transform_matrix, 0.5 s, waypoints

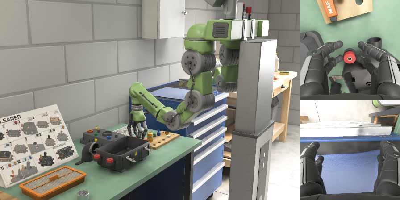R 422 -561 1060, 0 0 -100, 0 100 0, 126, tips 18 -74 147, 18 74 147, -18 74 147, -18 -74 147. L 476 107 864, -1 0 -100, -97 25 1, 31, tips 18 24 146, 18 -23 147, -18 -23 146, -18 23 146. Base. Camera -571 1535 1480, 55 -81 -23, -83 -56 1
right matrix: -1.000 0.000 -0.002 0.422 0.000 1.000 0.002 -0.561 0.002 0.002 -1.000 1.060; gripper: 0.126; thumb: 0.018 -0.074 0.147; index: 0.018 0.074 0.147; middle: -0.018 0.074 0.147; ring: -0.018 -0.074 0.147
left matrix: -0.255 -0.967 -0.007 0.476 -0.967 0.255 -0.004 0.107 0.006 0.005 -1.000 0.864; gripper: 0.031; thumb: 0.018 0.024 0.146; index: 0.018 -0.023 0.147; middle: -0.018 -0.023 0.146; ring: -0.018 0.023 0.146
base: 0.000 0.000 0.000

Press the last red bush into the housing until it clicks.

right matrix: -1.000 0.000 -0.002 0.422 0.000 1.000 0.001 -0.561 0.002 0.001 -1.000 1.060
left matrix: -0.255 -0.967 -0.006 0.483 -0.967 0.255 -0.005 0.105 0.006 0.004 -1.000 0.884; gripper: 0.038; thumb: 0.018 0.027 0.146; index: 0.018 -0.027 0.147; middle: -0.018 -0.026 0.146; ring: -0.018 0.026 0.146
